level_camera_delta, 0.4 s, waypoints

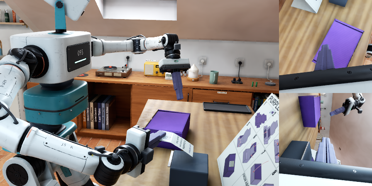R 74 370 802, 54 5 84, 11 -99 -1, 0. L 179 343 1137, 16 86 -48, -95 0 -30, 0. Base. Camera 1350, 1 28 96, 100 -2 0

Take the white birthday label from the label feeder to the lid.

R502464582503501507499 L500500500 B500500500
